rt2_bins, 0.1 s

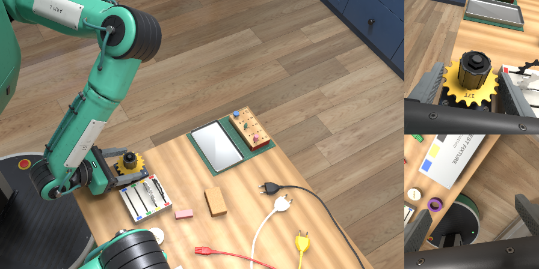R 614 -322 275, 0 0 -100, 0 -100 0, 110. L 445 38 42, 62 65 -45, 72 -69 0, 71. Camera 692 -464 1019, -8 55 -83, 97 25 7

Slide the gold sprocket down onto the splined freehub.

0 128 128 128 128 128 128 0 128 128 128 128 128 128 55
